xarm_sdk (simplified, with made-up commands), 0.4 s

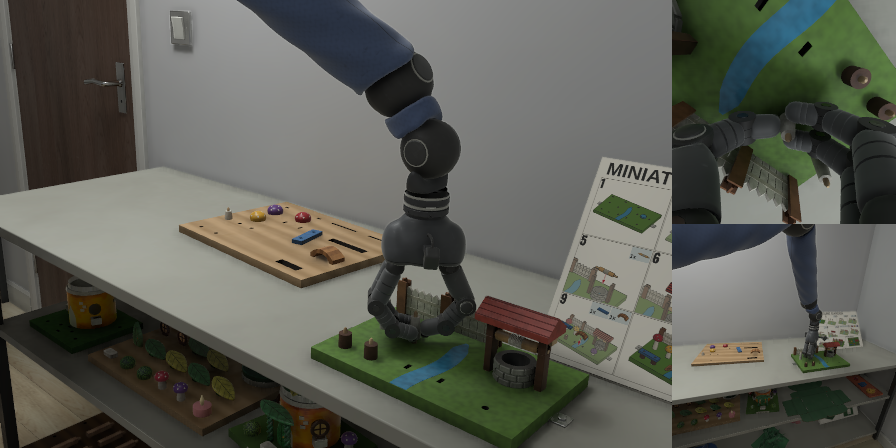R 270 -1071 31, 1 1 -100, -43 90 1, 2, tips 0 -14 158, 15 10 160, -15 10 160. Base. Camera -589 -1388 475, 85 44 -30, 47 -88 2
arm.set_servo_cartesian([270.3, -1071.2, 31.2, 179.6, 0.6, -154.8])
arm.set_gripper_position(10)
arm.move_thumb(0.0, -14.2, 158.1)
arm.move_index(15.2, 10.4, 159.9)
arm.move_middle(-15.2, 9.9, 159.8)
base.move(0.0, 0.0, 0.0)

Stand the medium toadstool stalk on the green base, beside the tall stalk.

arm.set_servo_cartesian([270.4, -1070.9, 27.7, 179.5, 0.6, -154.8])
arm.set_gripper_position(0)
arm.move_thumb(0.0, -10.5, 156.3)
arm.move_index(15.2, 7.4, 158.7)
arm.move_middle(-15.2, 8.0, 158.1)
